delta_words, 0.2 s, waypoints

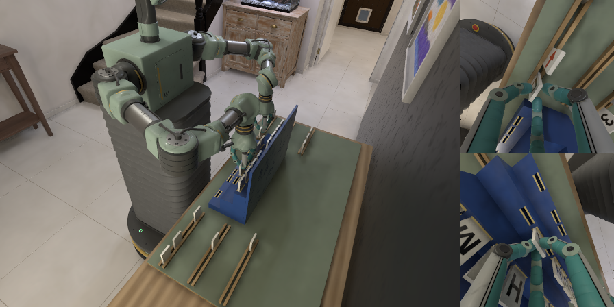R 78 664 680, 6 100 -5, -3 5 100, 2, tips 0 -8 145, 11 6 147, -6 2 146. L 187 736 1005, 5 100 -2, 85 -3 52, 19, tips 0 18 147, 16 -9 146, -15 -9 147. Base. Camera 804, 3 67 74, 100 -4 0

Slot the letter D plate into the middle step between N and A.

R right 3 down 4 near 2 tipaway 0 close 2t500511494i482488488m515497492 L down 3 tipaway 0 open 1i500500500m500500500 B500500500
